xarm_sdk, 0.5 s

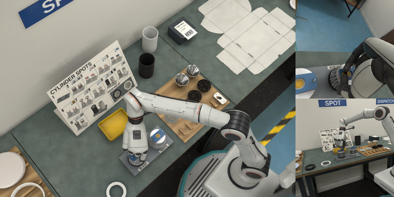R 502 303 87, 0 0 -100, -70 72 0, 0, tips 24 51 154, 26 81 156, 9 63 91, -14 61 82, -31 58 74. Base. Camera 214 678 1566, 26 -36 -89, -76 -65 4
arm.set_servo_cartesian([502.4, 303.0, 87.0, 180.0, 0.3, -135.8])
arm.set_gripper_position(0)
arm.move_thumb(24.5, 51.1, 154.1)
arm.move_index(26.0, 81.2, 156.0)
arm.move_middle(9.3, 63.0, 91.3)
arm.move_ring(-14.2, 60.5, 81.8)
arm.move_little(-30.7, 58.4, 73.8)
base.move(0.0, 0.0, 0.0)

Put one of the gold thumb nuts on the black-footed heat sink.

arm.set_servo_cartesian([502.7, 302.5, 84.6, 179.9, 0.2, -149.3])
arm.set_gripper_position(3)
arm.move_thumb(24.5, 53.6, 153.1)
arm.move_index(26.2, 78.4, 154.8)
arm.move_middle(9.3, 63.1, 91.2)
arm.move_ring(-14.4, 60.8, 81.6)
arm.move_little(-30.2, 58.4, 73.8)
